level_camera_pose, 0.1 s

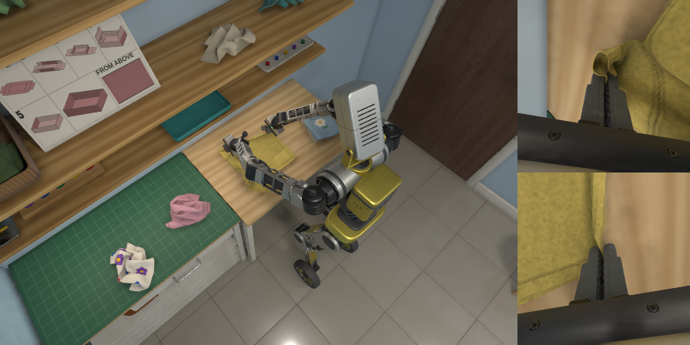R 14 1517 1156, -36 89 29, -58 -45 68, 3. L -225 1508 1046, -50 74 45, 48 67 -57, 3. Base. Camera 2303, -2 86 50, 100 3 0
R504879539464589529442455568003 L444877511450574545548567443003 B500500500

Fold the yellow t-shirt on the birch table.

R504879539464589529442455568000 L444877511450574545548567443000
